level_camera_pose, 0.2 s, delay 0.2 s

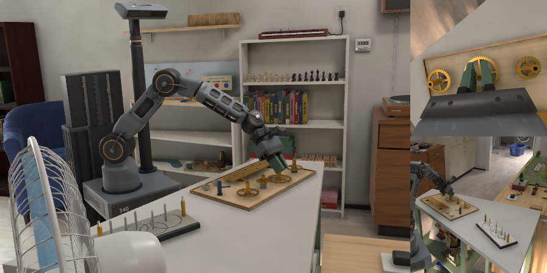R 239 456 1348, 44 78 -44, -70 -1 -71, 13. Base. Camera 512, -1 24 97, 100 5 0
R560614587544578456430499429013 B500500500

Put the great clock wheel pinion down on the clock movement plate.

R560606587544578456430499429000
